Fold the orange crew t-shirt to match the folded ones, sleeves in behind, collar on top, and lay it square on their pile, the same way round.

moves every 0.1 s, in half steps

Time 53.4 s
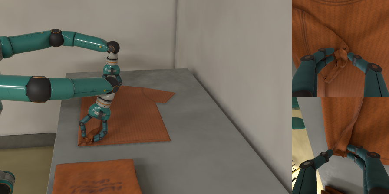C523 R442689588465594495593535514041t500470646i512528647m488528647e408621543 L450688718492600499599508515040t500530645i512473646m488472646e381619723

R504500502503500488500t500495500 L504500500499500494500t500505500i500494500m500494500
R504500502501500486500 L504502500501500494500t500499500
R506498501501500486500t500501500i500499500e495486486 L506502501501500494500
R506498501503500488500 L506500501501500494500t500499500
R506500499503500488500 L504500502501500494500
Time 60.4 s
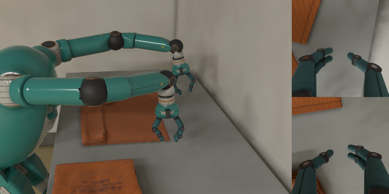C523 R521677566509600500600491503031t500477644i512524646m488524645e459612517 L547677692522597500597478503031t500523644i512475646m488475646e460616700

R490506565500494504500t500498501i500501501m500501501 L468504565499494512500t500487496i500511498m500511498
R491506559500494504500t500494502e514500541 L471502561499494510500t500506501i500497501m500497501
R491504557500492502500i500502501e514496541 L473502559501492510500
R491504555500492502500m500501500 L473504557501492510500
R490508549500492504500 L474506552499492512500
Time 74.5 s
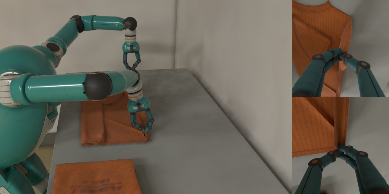C523 R498683594526597504595474514000t500491645i512503647m488503646e460610523 L477658720503600501599497515000t500506645i512495647m488494647e405604743

R486508497501500492500 L453532494
R488508497499500494500 L455530494498500498500
R488506497500500496500 L457528494
R488506499500500496500 L457528494
R490506499502500496500 L459530494
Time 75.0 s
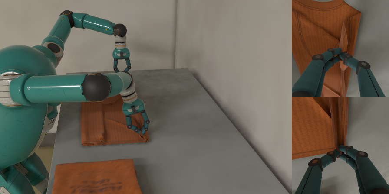C523 R495685594531595504594469514000t500491645i512503647m488503646e460610521 L465666718504600500599496515000t500506645i512495647m488494647e393598742

R488506499502500496500 L461530493e470490499
R490506497502500496500 L461530493
R490506499500500496500 L461530493
R490508499499500494500 L461532495500500500500
R490508499 L465532495
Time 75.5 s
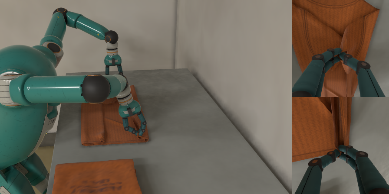C523 R492687594535593505592464514000t500491645i512503647m488503646e459611520 L455675716504600500599496515000t500506645i512495647m488494647e385595741

R492506497502500496500 L465532493500500498500
R492506499502500496500 L467532493
R492506499500500496500 L467532495
R492506501500500496500 L470534497
R494506501502500496500 L472532496
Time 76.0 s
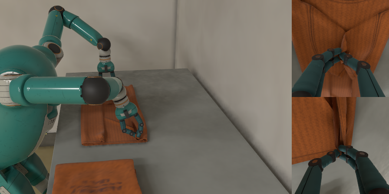C523 R490688593539592506591461514000t500491645i512503647m488503646e459612519 L446684715505600500599495515000t500506645i512495647m488494647e381592740

L484520495
R498502498500500498500 L494508499
R500500500
hold
hold
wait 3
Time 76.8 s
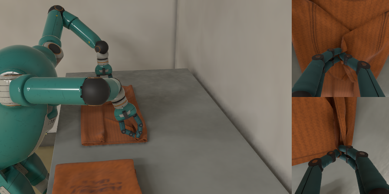C523 R489689593540591506590459514000t500491645i512503647m488503646e459612519 L444687714505600500599495515000t500506645i512495647m488494647e381591740

hold
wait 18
R498500500499500506500t500526484i500480488m500483490 L498500500t500474483i500521488m500521488
R496500498499500510500t500508494i500498496m500500497 L496500500500500502500t500493493i500504495m500504495
R496500498499500512500t500486500i500519500m500520501e501492506 L494500499500500504500t500517499i500483499m500483499
R496500498497500512500t500478501i500522500m500524501 L494500499501500506500t500525501i500478500m500477500
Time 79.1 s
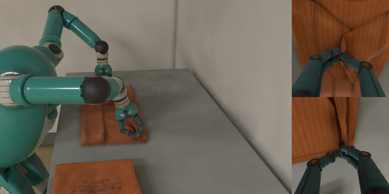C523 R488689593534594505593466514007t500487644i512510646m488511646e459612519 L442687714503600500599497515005t500511643i512489646m488489645e381592740

R496498500497500512500t500474501i500528500m500527501 L494500499t500528502i500473501m500474501
R496498500499500512500t500486501i500516500m500515500 L494500501498500504500t500516501i500484500m500485500
R496500500499500512500i500507500m500506500 L494502499498500504500t500505500i500494500m500494500
R496500498497500512500 L494502499498500504500
R496500498497500512500t500501500 L494502499500500504500m500501500
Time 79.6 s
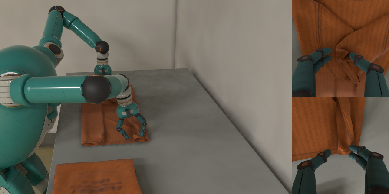C523 R487689593523597503596477515045t500468646i512530646m488530646e460611521 L441687714499600500599501515045t500532645i512470647m488469647e381592740

R496500500499500512500 L494500501500500504500m500501500
R496500500499500512500 L494500499500500504500
R496500498499500510500 L496500498498500504500
R496500498499500510500 L496502498498500504500
R496500500497500512500 L494500501500500504500
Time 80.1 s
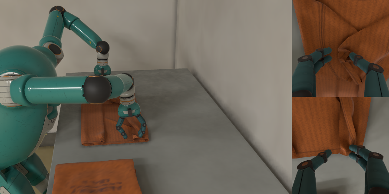C523 R486689593512599502598488515044t500469645i512530646m488530646e460612521 L439687713495600499599505515044t500532645i512470647m488470646e382592740

R496500500497500512500 L494500501500500504500
R496500500499500512500 L494500501498500504500
hold
hold
hold
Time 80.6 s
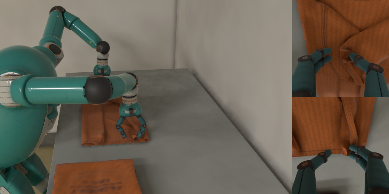C523 R485689593505600501599495515044t500469645i512530646m488530646e461613523 L438687714493600499599507515044t500532645i512470647m488470646e382592740

R502502500497500506500 L502504498500500504500
R506504499497500514500 L504506498499500508500
R506506501497500516500 L504506500499500510500
R504504502497500514500e506502518 L502504500499500508500
R498502500499500510500 L498502498499500506500
